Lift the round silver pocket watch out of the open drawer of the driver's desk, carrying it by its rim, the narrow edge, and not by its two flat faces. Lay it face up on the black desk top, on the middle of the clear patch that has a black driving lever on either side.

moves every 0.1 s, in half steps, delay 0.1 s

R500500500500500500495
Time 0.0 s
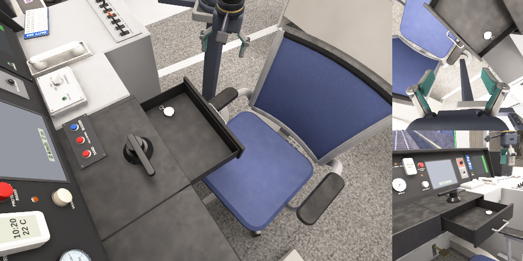C562 R522615376500600500402500520096e522513436

R496510499497508500500
R487526497496518502490
R477546497493530502500
R468562495489544504484
R462572496488552506500
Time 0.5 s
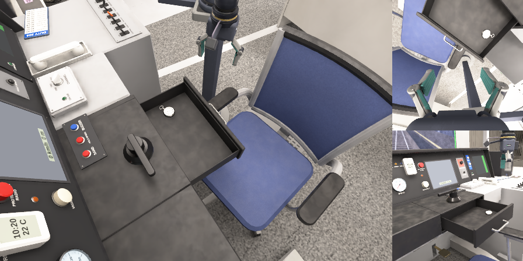C562 R519622375498600496407500537091e521514433

R462574496487552507487
R462574496488552509500
R462574496490554510494
R462574496491554511500
R460574496491552511500
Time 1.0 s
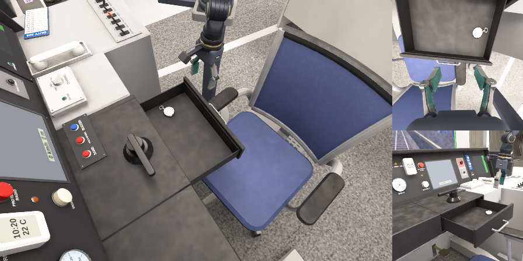C562 R508643374487599490437500578070e524520417

R460574496492552514500
R461574495493554515500
R461574495495554514500
R461576498497552513500
R462576496499552514500
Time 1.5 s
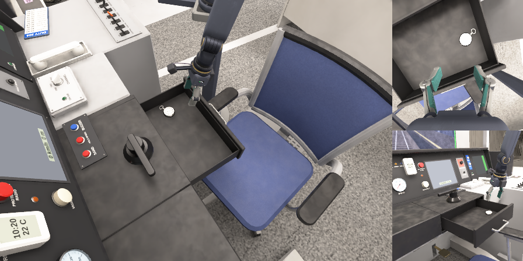C562 R497664373471596495484500599070e535538395

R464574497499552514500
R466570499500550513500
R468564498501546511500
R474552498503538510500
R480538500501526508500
